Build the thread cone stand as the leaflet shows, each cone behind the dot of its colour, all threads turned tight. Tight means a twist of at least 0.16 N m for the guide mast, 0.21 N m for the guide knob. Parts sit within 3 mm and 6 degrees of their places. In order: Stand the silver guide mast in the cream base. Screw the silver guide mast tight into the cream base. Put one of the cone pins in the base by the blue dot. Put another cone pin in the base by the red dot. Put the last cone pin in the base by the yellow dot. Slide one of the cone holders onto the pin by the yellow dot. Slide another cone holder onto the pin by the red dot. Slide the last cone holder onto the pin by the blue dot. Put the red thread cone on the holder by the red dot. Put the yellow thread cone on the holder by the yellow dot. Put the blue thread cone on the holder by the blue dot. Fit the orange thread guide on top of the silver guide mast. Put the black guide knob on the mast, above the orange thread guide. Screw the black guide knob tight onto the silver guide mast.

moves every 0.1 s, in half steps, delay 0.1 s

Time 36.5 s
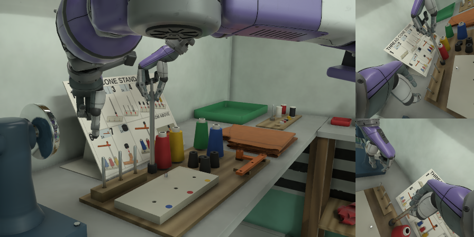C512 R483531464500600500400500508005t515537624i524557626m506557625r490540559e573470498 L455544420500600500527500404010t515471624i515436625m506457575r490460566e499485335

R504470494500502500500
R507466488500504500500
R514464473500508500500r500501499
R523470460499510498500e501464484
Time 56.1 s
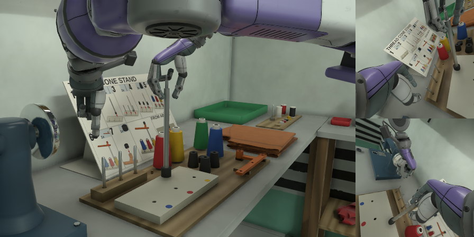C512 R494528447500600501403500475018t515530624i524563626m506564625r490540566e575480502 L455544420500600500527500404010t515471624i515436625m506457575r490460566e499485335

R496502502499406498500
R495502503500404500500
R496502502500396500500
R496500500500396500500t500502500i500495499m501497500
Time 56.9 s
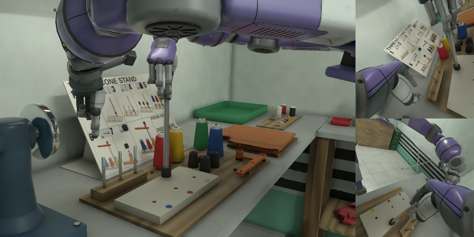C512 R493527447500600500490500401011t515534624i524561626m506559625r490540566e561490488 L455544420500600500527500404010t515471624i515436625m506457575r490460566e499485335

Rt500503501m500500499
Rt500504500m500500499
R500502500502504499500t500505500
R500502500503522501500t500503499i500497499m500497499
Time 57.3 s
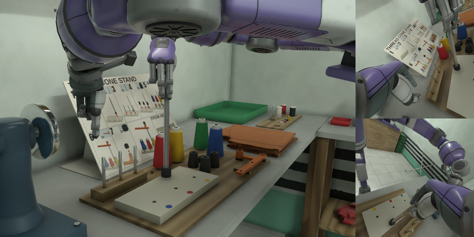C512 R493527447500600500492500400009t515537625i524562626m507559625r490540566e561490488 L455544420500600500527500404010t515471624i515436625m506457575r490460566e499485335

R500502500503544501500t500506497i499495498m499495498r500500498
R503502501501574502500t501510496i499494498m499494497r500500497e549492560
R503500501498598501500m500495498r500500497
R504500500499604503500t502510497r500500497
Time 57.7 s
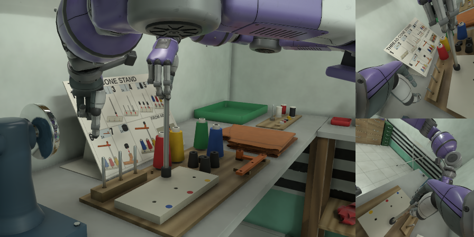C512 R493528448500600502456501410005t514538624i524560625m506557624r490540564e570488498 L455544420500600500527500404010t515471624i515436625m506457575r490460566e499485335

R504500498498602501500t503512496i498493498m500495498r500500497e541450534
R501500497498596501500t503513496r500500497
R501500497498598501500r500500497e504468498
R501500497499600503500t504512496r500501497
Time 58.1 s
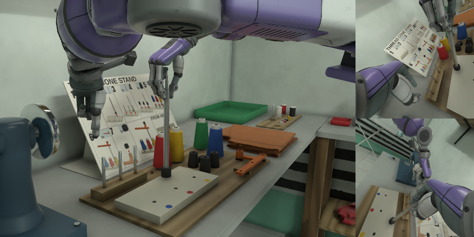C512 R493528447500600501408501460004t514539624i524560625m506557625r490540560e575480502 L455544420500600500527500404010t515471624i515436625m506457575r490460566e499485335

R501500497499608503500i499492498
R500500496501610502500
R498498496500614500500r500501498
R498500496500614500500e438480419
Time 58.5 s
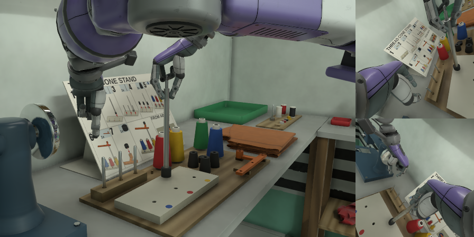C512 R494528447500600500405500533004t514539624i525560626m506556624r490541557e567476493 L455544420500600500527500404010t515471624i515436625m506457575r490460566e499485335

R496500497500614500500e440478409
R496498497501612502500
R496498497501612502500t505513495r500501500e448504403 Le500496500
R496500497500600500500 Le501506497
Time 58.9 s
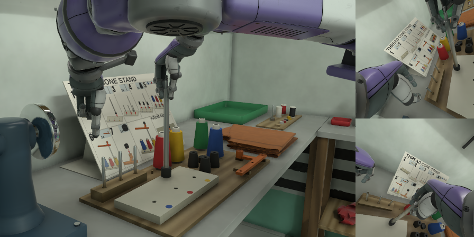C512 R494528446499600500456500590004t514539624i525559625m506556624r490542556e556474476 L455544420500600500527500404010t515471624i515436625m506457575r490460566e499484335

R496498497501578497500
R499498498499552498500t503507498i499497499m500498500
R500498500500528500500t500500501i500499500m500499500r500499500
R500498500500500500500t500499500i500501500m500501500
